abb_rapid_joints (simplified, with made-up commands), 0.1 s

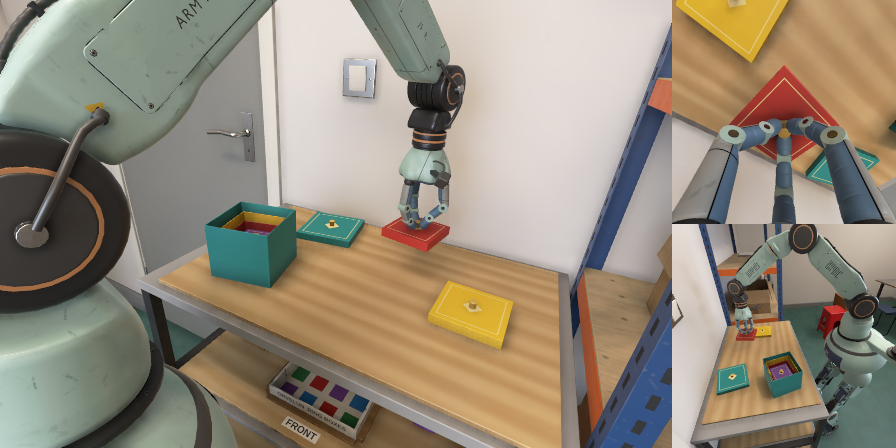R joints 26 36 87 4 51 -113, 493 -247 125, 0 0 -100, 10 100 0, 8, tips 0 -12 146, 10 6 146, -11 6 146. Torso joints 285. Base. Camera -174 -293 417, 86 28 -43, 32 -95 3
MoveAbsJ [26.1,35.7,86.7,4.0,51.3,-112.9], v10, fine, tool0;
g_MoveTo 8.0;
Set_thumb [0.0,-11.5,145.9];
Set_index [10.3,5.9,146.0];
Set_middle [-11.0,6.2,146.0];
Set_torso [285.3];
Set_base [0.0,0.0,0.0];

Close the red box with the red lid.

MoveAbsJ [22.1,30.0,94.7,3.5,48.8,-112.6], v400, fine, tool0;
g_MoveTo 0.0;
Set_thumb [0.0,3.3,137.2];
Set_index [-9.4,-5.5,132.3];
Set_middle [8.4,-5.1,132.8];
